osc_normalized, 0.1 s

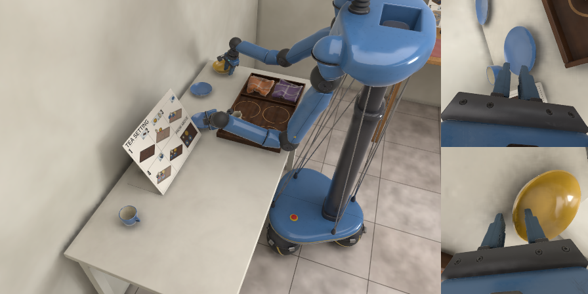R 703 -377 29, 26 -15 -96, 83 -48 30, 38. L 609 157 92, 56 -55 -61, -44 43 -79, 19. Base. Camera 6 1406 1306, 28 -64 -72, -93 -38 -2

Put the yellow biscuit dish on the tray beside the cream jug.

[0.000, -0.001, -0.003, 0.000, 0.000, 0.000, 0.98, 0.001, -0.005, -0.039, 0.000, 0.000, 0.000, 0.60, 0.000, 0.000, 0.000]
